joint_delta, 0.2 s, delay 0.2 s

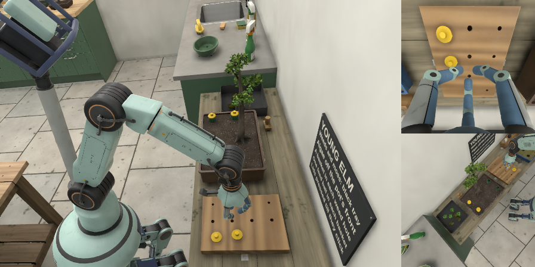R joints 40 15 103 9 54 -74, 354 -291 111, 1 0 -100, 87 49 1, 21, tips 0 -19 146, 16 10 146, -16 10 146. Torso joints 160. Base. Camera 118 -694 911, 28 68 -68, 87 -47 -12

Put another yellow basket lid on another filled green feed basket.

R548538461502508452501t500500500i500499500m500500500 B500500500
